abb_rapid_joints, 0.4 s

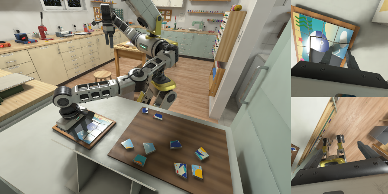R joints 135 49 -98 121 -51 98 -107, 298 -167 296, 0 0 -100, 0 -100 0, 110. L joints 77 29 -67 34 -107 93 132, 591 339 34, -6 -5 -100, 78 62 -8, 42. Torso joints 402. Base. Camera 533 826 510, -40 -73 -55, -89 46 4
T_ROB_R: MoveAbsJ [135.4,48.9,-97.6,121.1,-50.7,97.7,-107.1], vmax, fine, tool0;
T_ROB_R: g_MoveTo 110.0;
T_ROB_L: MoveAbsJ [76.8,28.5,-67.2,34.1,-106.8,92.7,131.7], vmax, fine, tool0;
T_ROB_L: g_MoveTo 41.5;
Set_torso [402.0];
Set_base [0.0,0.0,0.0];

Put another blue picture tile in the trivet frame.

T_ROB_L: MoveAbsJ [77.2,26.9,-67.3,30.4,-106.7,92.6,129.8], vmax, fine, tool0;
T_ROB_L: g_MoveTo 35.5;
